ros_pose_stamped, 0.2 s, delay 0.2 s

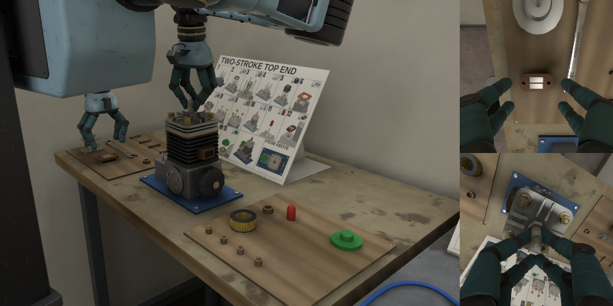R 388 50 208, 7 4 -100, -24 97 2, 8, tips 19 -12 130, 19 12 131, -19 4 131, -19 -6 131. L 359 360 63, 0 0 -100, 98 -21 0, 64, tips 18 40 131, 19 -40 131, -19 -40 131, -19 40 131. Base. Camera -278 -561 412, 74 57 -34, 61 -79 0
right_pose: {position: {x: 0.3876, y: 0.0498, z: 0.2079}, orientation: {x: -0.121, y: 0.992, z: 0.016, w: 0.038}}
right_gripper: {position: 0.0076}
right_thumb: {thumb_x: 0.0189, thumb_y: -0.0117, thumb_z: 0.1303}
right_index: {index_x: 0.0186, index_y: 0.0121, index_z: 0.1308}
right_middle: {middle_x: -0.0186, middle_y: 0.0041, middle_z: 0.1309}
right_ring: {ring_x: -0.0186, ring_y: -0.0062, ring_z: 0.1308}
left_pose: {position: {x: 0.3590, y: 0.3597, z: 0.0628}, orientation: {x: 0.777, y: 0.630, z: 0.000, w: 0.001}}
left_gripper: {position: 0.0639}
left_thumb: {thumb_x: 0.0183, thumb_y: 0.0401, thumb_z: 0.1313}
left_index: {index_x: 0.0186, index_y: -0.0399, index_z: 0.1313}
left_middle: {middle_x: -0.0186, middle_y: -0.0399, middle_z: 0.1308}
left_ring: {ring_x: -0.0186, ring_y: 0.0398, ring_z: 0.1309}
base: {forward: 0.0000, left: 0.0000, turn_left: 0.000}

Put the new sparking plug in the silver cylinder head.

right_pose: {position: {x: 0.3883, y: 0.0497, z: 0.2074}, orientation: {x: -0.114, y: 0.993, z: 0.015, w: 0.038}}
right_gripper: {position: 0.0151}
right_thumb: {thumb_x: 0.0189, thumb_y: -0.0167, thumb_z: 0.1304}
right_index: {index_x: 0.0186, index_y: 0.0165, index_z: 0.1308}
right_middle: {middle_x: -0.0186, middle_y: 0.0089, middle_z: 0.1313}
right_ring: {ring_x: -0.0186, ring_y: -0.0109, ring_z: 0.1311}
left_pose: {position: {x: 0.3591, y: 0.3602, z: 0.0625}, orientation: {x: 0.777, y: 0.630, z: -0.001, w: 0.001}}
left_gripper: {position: 0.0641}
left_thumb: {thumb_x: 0.0184, thumb_y: 0.0397, thumb_z: 0.1311}
left_index: {index_x: 0.0186, index_y: -0.0397, index_z: 0.1313}
left_middle: {middle_x: -0.0186, middle_y: -0.0404, middle_z: 0.1307}
left_ring: {ring_x: -0.0186, ring_y: 0.0402, ring_z: 0.1309}
base: {forward: 0.0000, left: -0.0001, turn_left: 0.000}
